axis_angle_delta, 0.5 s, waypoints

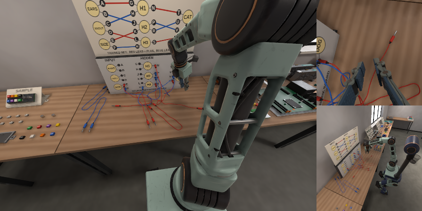R 526 -111 177, 17 -33 -93, -90 -44 -1, 26. Base. Head -7 47. Camera -2 125 592, 67 -9 -73, -13 -99 0

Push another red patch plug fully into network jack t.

position: -4.1 -9.8 -7.5; rotation: -0.01 0.00 -1.00 37.3
head: 0.0 -0.1
